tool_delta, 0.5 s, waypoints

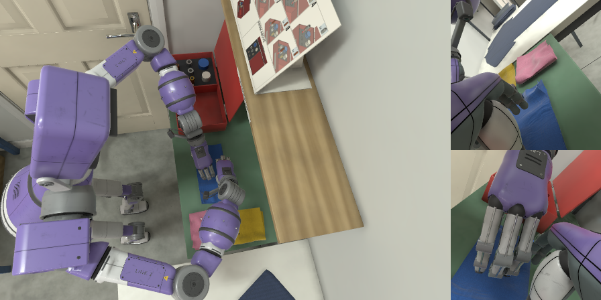R 89 1053 299, -3 100 8, -4 -9 100, 74, tips 15 2 124, 21 91 125, 4 91 125, -13 92 122. L 20 1053 325, 16 99 -3, -33 8 94, 75, tips 15 -1 124, 21 -92 125, 4 -92 125, -13 -92 122. Base. Camera 1113, 10 93 36, 99 -11 0

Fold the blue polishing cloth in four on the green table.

R494522527507499485499t500500500i500500500m500500500r500500500 L501486527495499519500t500500500i500500500m500500500r500500500 B500500500
